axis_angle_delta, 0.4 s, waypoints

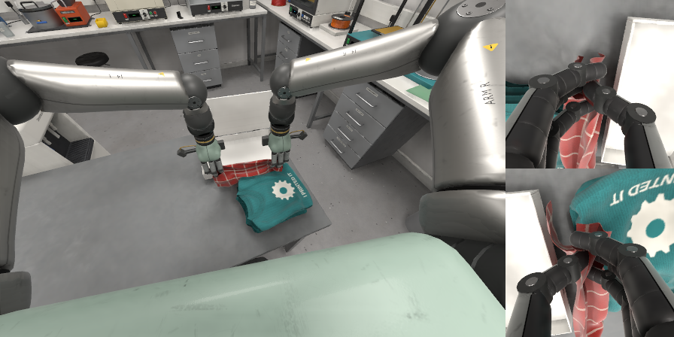R 497 -171 908, -10 -2 -99, -99 -5 10, 0, tips 0 -8 143, 23 -9 141, 0 10 148, -23 1 145. L 505 64 902, -9 -2 -100, 99 4 -9, 0, tips 0 2 143, 23 7 141, 0 -14 148, -23 2 144. Base. Head -10 55. Camera 127 -13 1428, 56 -10 -82, -17 -98 0

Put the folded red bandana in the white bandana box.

right position: 14.2 0.6 -6.8; rotation: 0.00 -1.00 0.09 4.2; thumb: 0.0 1.9 -1.2; index: 0.0 -0.2 -0.1; middle: 0.0 -1.8 -0.8; ring: 0.0 -0.8 -0.4
left position: 12.5 0.7 -6.0; rotation: -0.02 -1.00 0.02 3.9; thumb: 0.0 -1.9 -1.3; index: 0.0 0.1 0.0; middle: 0.0 1.8 -0.7; ring: 0.0 0.7 -0.3
base: 0.0 0.0 0.0
